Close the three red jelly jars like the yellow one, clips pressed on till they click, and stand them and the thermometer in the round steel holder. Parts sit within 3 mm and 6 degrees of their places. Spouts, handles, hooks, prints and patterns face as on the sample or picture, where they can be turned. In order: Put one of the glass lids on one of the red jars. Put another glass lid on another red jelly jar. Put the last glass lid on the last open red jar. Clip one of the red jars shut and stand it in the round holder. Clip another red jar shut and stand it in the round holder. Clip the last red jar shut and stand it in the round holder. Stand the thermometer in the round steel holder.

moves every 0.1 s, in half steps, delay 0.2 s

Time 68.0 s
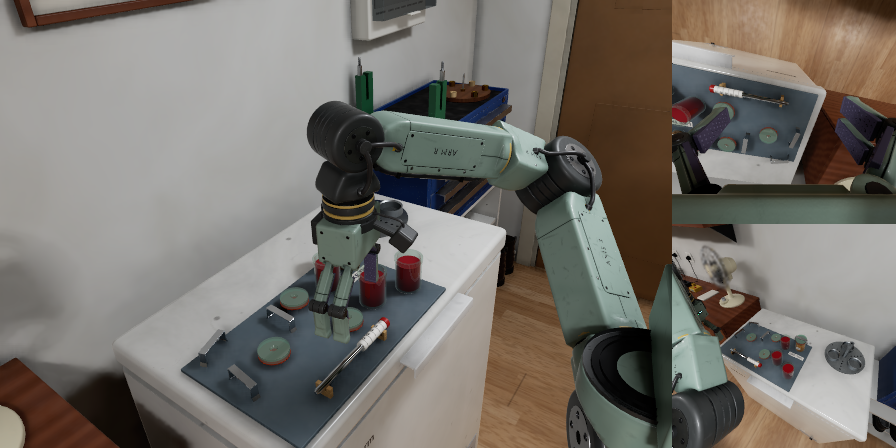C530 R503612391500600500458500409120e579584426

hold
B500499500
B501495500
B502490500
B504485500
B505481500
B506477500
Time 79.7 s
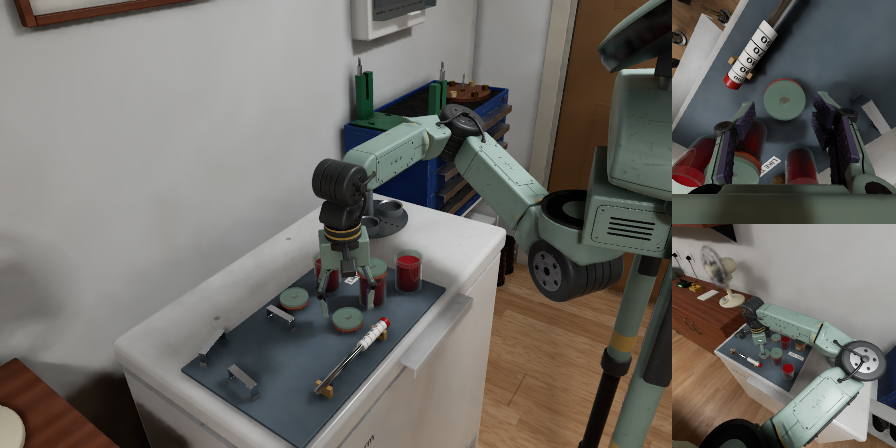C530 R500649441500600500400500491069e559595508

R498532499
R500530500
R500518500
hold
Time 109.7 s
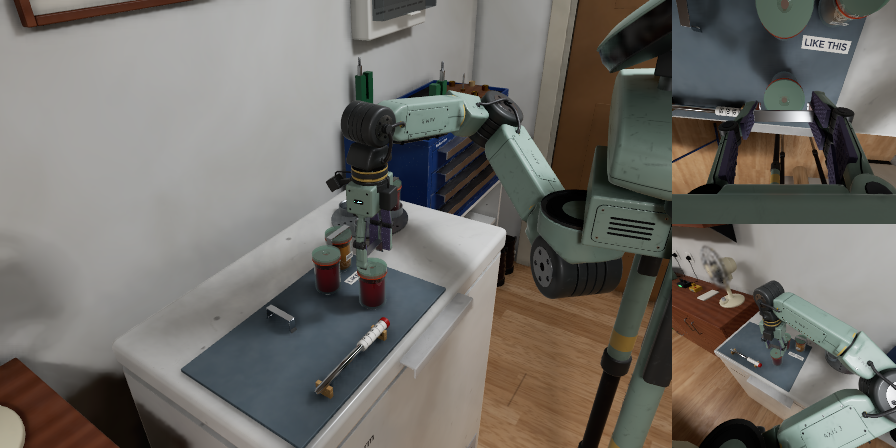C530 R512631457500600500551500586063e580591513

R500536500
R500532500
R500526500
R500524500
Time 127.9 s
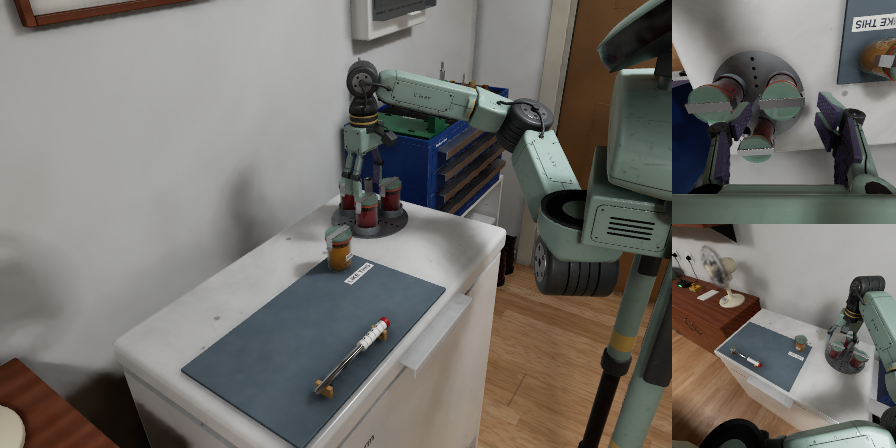C530 R513629528500600498431498428077e598596517

R496464408490536497500e505464483
R496486401490536497500
R494500399490538499500
R494512399490536499500
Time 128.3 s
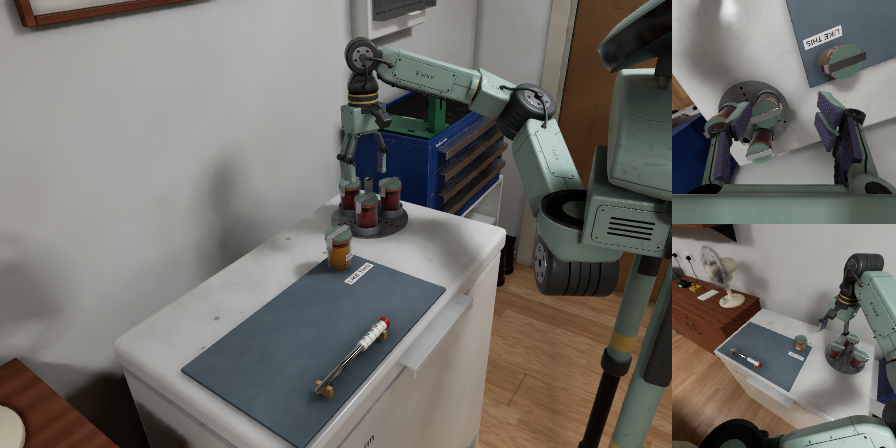C530 R512616513500600491414495449077e597587513

R494520399490536499500e503510505
R494526399490536499500e497518510
R495530403490536499500e489530516
R495532403488536499500e488526513
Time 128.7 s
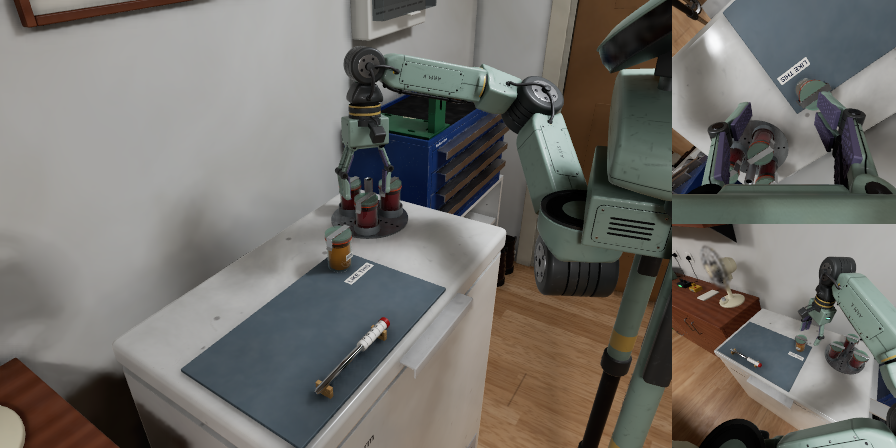C530 R511618491497599485404493474077e598585512

R495536403488536499500e481532516
R495536405490536499500e480526511
R495538405490536499500e474532514
R496540408490538499500e475520508
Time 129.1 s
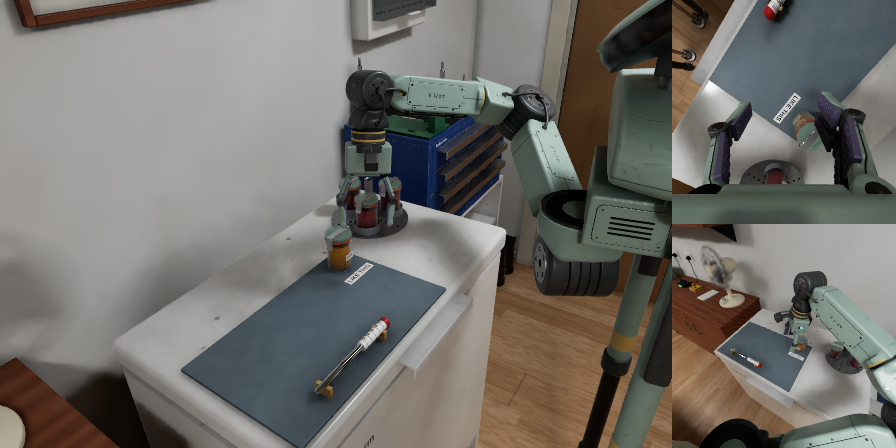C530 R511624471493598480400494501077e595590515

R494542409489536501500e479504501
R494544407490536499500e468508502
R494546407490536499500e461506500
R493546411490536499500e454510500
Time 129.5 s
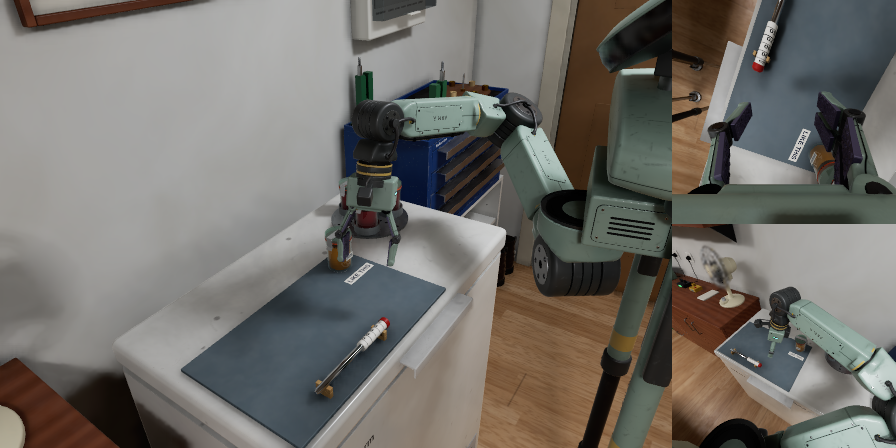C530 R510633451488596476404495528077e590593516

R496542416490534499500e451510497
R496534432492528500500e458504495
R497526451494520500500e468504495
R499514475496510501500e482508499
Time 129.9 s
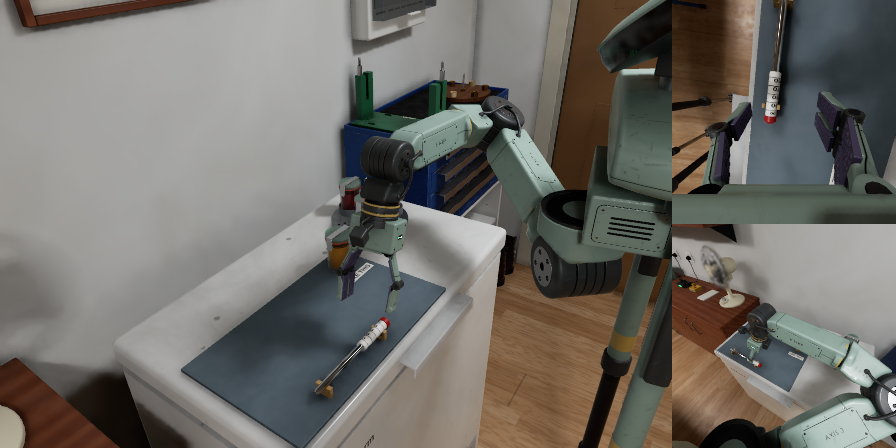C530 R509642432482595474415499552077e580594515

R500504494498504501500e495510503
R500500500e499506502
hold
R500502500500500500460
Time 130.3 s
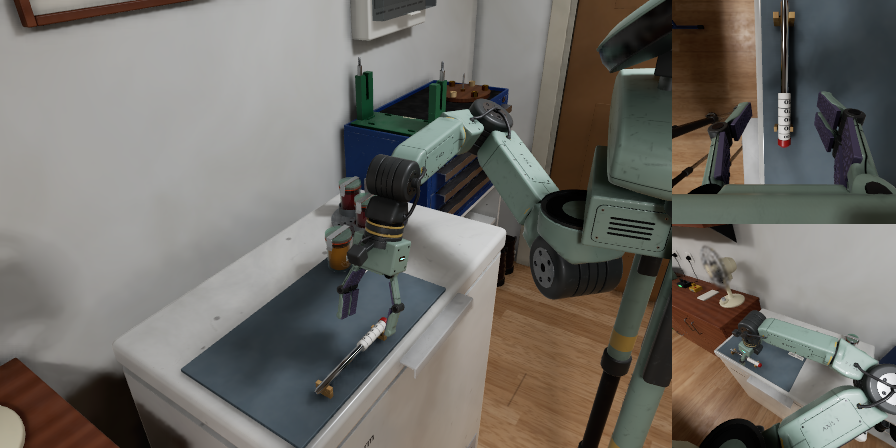C530 R509646425479594473420500561077e575595514

R500510500500500500460
R498522499500498500460
R498530499500498500460
R498536499500500500463
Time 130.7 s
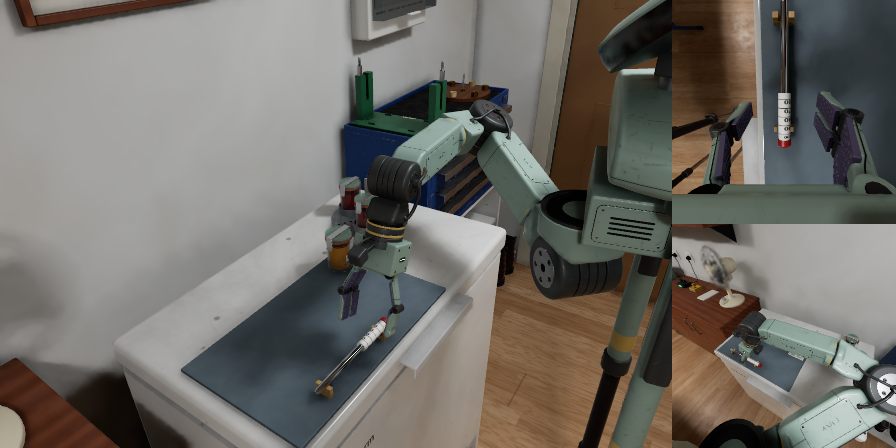C530 R509646425479594473421500561073e575596514

R500534500
R502526501
R500514500
hold
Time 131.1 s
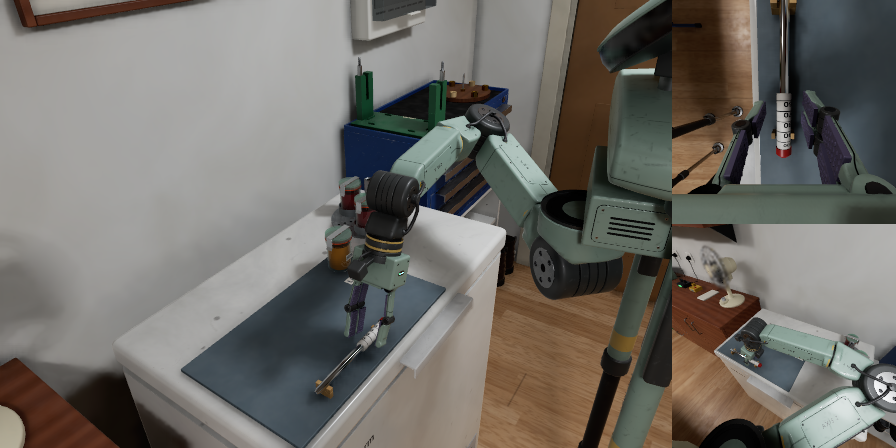C530 R508653425480594472420500560039e574598515

hold
hold
R500500500500500500483
R500502500
hold
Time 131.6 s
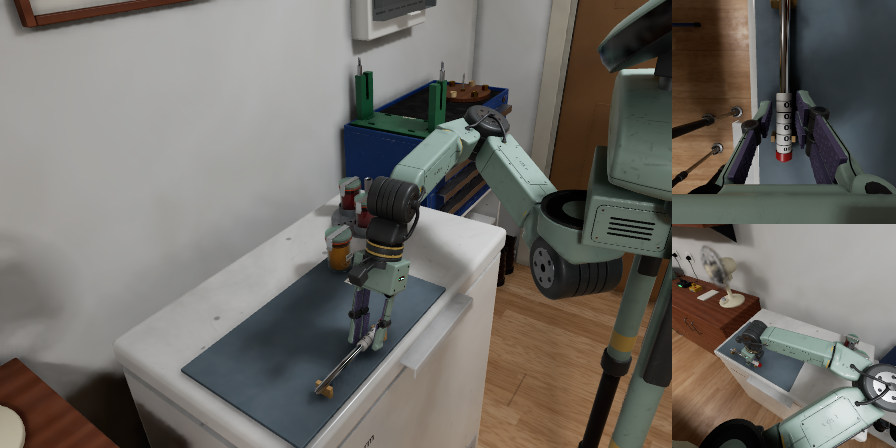C530 R508655425479594472420500560028e574599515

hold
hold
R500496500
R499478502502498501494
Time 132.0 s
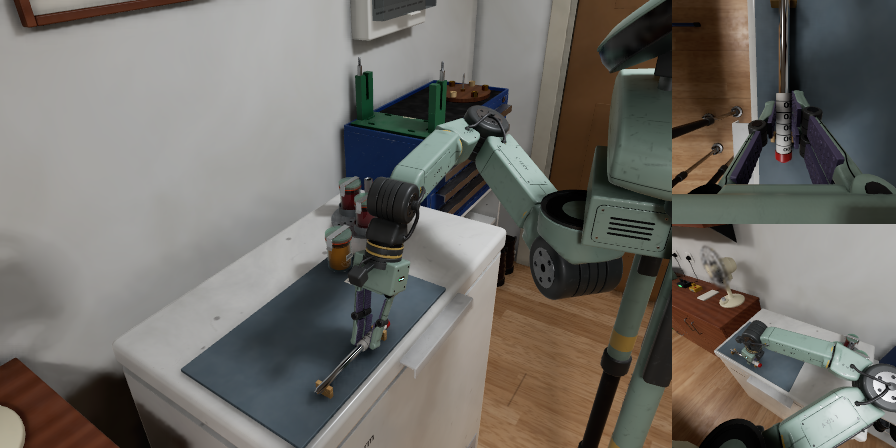C530 R508655425479594472420500560017e574599515

R500458506506496502500
R504444524516490502500
R505440543526482503500e504478493
R505442559531478502500e502498501
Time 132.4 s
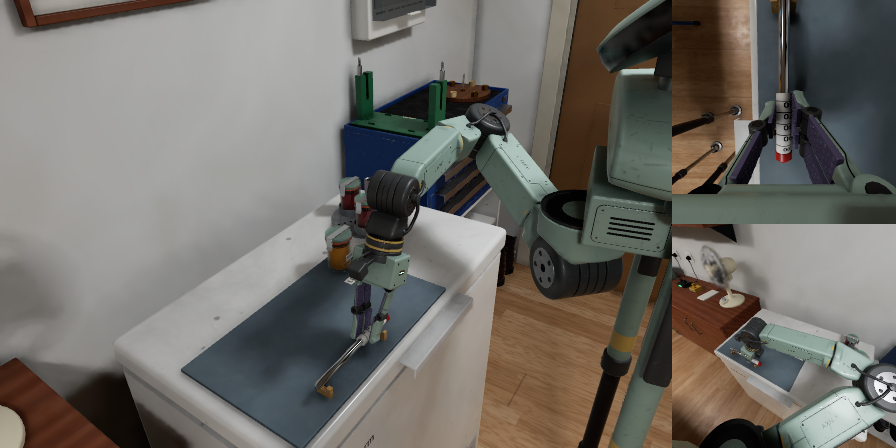C530 R508651426479594474419499559016e574597514

R506448570531478502500e510496501
R505454574532478505500
R507456574534478505500
R507458574532478503500
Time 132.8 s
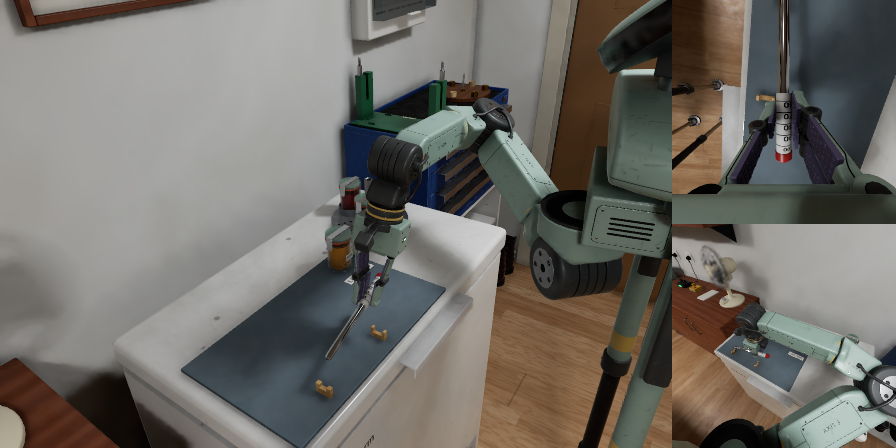C530 R509639437479597490412486546016e576594514

R506460576532478503500
R506460578532478505500
R506460578534478505500
R506462578534478503500e546488498
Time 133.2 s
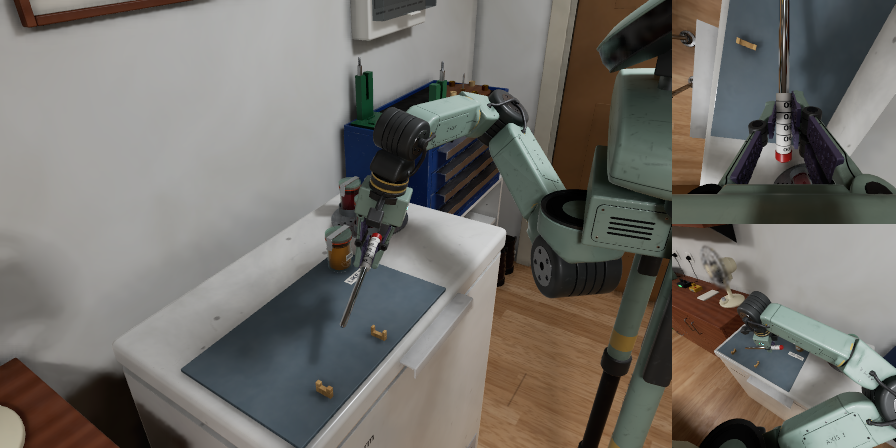C530 R511630453476597509407475526016e583590514

R506464578532478503500e553486496
R506464578532478505500
R507462581532478505500
R508466577532478505500
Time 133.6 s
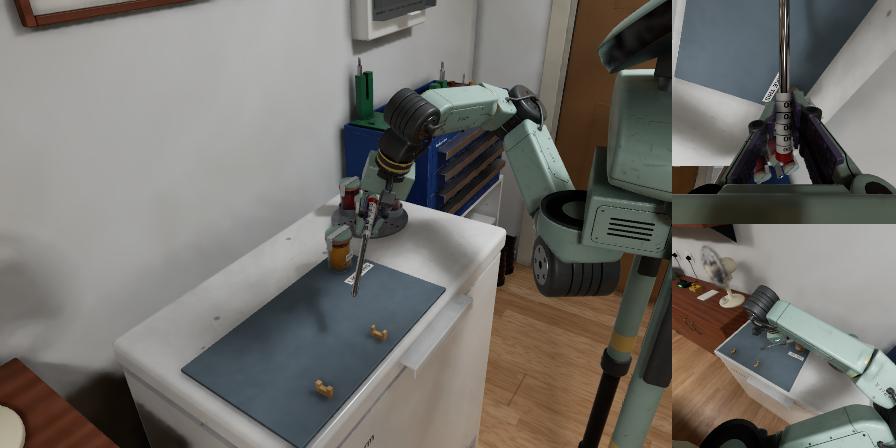C530 R512622469470592527405468503016e593589514

R506466578532478505500
R506466578532478505500
R506466578532478505500
R507466581532478505500
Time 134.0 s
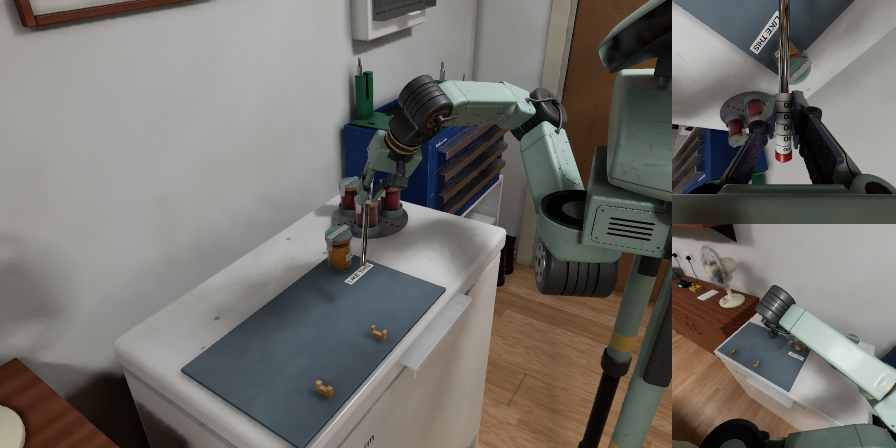C530 R513614486461582541408467480016e604592515

R508466579532478505500
R506466578532478505500
R505466580534478505500
R508468579532478505500
